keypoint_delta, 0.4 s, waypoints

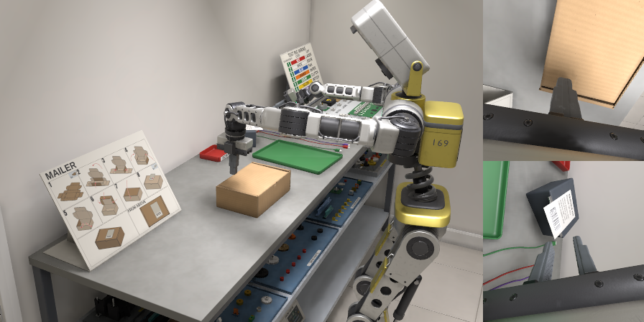R 151 706 2265, -85 52 10, -53 -85 -4, 30. L -26 720 1652, -5 100 2, 88 5 -47, 0. Base. Camera 1699, 0 38 92, 100 0 0

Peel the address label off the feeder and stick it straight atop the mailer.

R460549497499497500503504501 L500500500500500500500500500
